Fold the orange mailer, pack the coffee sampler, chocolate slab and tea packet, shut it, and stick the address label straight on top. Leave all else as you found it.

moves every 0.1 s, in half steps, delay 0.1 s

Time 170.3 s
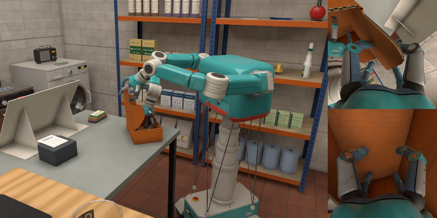C520 R469653592468594488414477545080t500453623i546500623m500547623r455500623e489576665 L454600571438567540441493420056t500535623i535500623m500465623r465500623e552576522

Rr470500496 L504496503t500488500i501500500m500512500r513500500
L504498501t500487500m500512500r513500500
L504498501t500494500m500512500r503500499
L504500501t500494500i502500500m500505500r499500499
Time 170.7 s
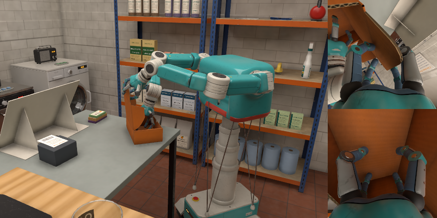C520 R469653592468594489414476545081t500453623i546500623m500547623r452500622e489576665 L455599572437567540441492420027t500519624i531500623m500479623r477500624e553575521

L508498501497500504500t500498500i499500500m500503500r500500499
Rr475500497 L513494506497500506500t500491496i486500496m500511494r517500494
Rt500499500 L519492507499500506500t500481487i469500486m500527481r533500481
Rr476500497 L519494507499500506500t500473479i459500473m500536468r541500467
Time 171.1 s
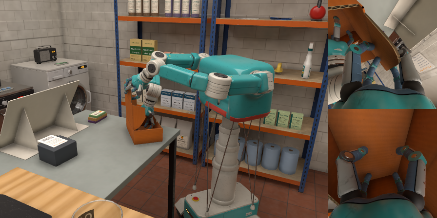C520 R469653592468594489414476545081t500452623i546500623m500547623r450500622e490576665 L457599572436566539441490420013t500513623i530500623m500486622r480500623e554575519

Rr477500498 L519494505499500506500i467500476m500533469r535500469
L520490503497500508500i473500482m500532470r532500471
Rr478500499 L516488502497500510500i476500484
Rt500500501 L512490500498500512500t500480483m500531471r531500472
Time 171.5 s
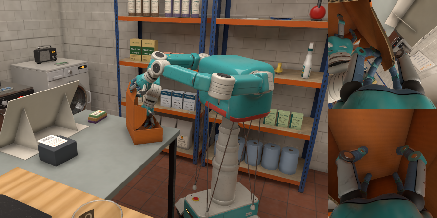C520 R469653592468594489414476545081t500452623i546500623m500547623r450500622e490576665 L461599574434564539441488420002t500507619i514500616m500491620r490500619e557575516

Rr479500499 L510490500498500512500t500480484i478500485m500530472r530500474
L510492501496500512500
Rt500503500i495500500m500495500r499500501 L504502499495500521500t500481485i479500486m500529474r530500475
Rt500508499i489500499m500489499r510500500 L497516495491500533500i481500487m500528475
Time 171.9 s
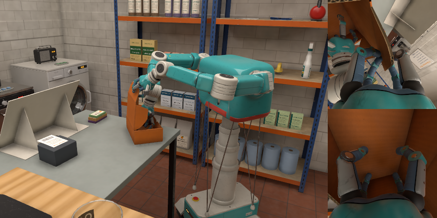C520 R469653592468594490414476545081t500452624i546500623m500547623r451500623e490576665 L464599575431561538442483421002t500507619i512500616m500492619r490500620e559575513

Rt500512498i484500497m500483497r518500498 L483532491488500537500t500481485i482500489m500527476r529500475
Rt500509499i491500498m500490498r515500499 L466548487489498535500t500482486i483500490m500527477r528500476
Rt500503500i499500500m500499500r507500500 L452562483489498531500i486500491m500526478r527500477
Rt500498501i506500501m500506501r498500501 L448570480490498525500t500483487i489500493m499525479r525500479
